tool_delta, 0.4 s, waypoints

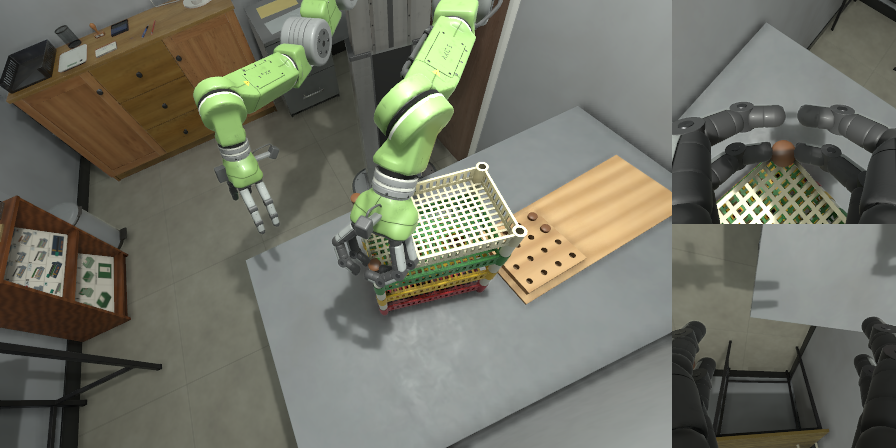R -307 575 396, -12 96 -27, 63 -13 -77, 126, tips 18 -74 147, 18 74 147, -18 74 147, -18 -74 147. L -36 477 173, -32 79 -52, -85 0 52, 8, tips 18 17 127, 18 -7 125, -18 -16 130, -18 16 129. Base. Camera 807, -16 86 49, 98 18 0

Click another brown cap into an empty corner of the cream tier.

R500500500500500500500i500500500m500500500 L497500504500500500499i500501500m500510495r500490495 B500500500
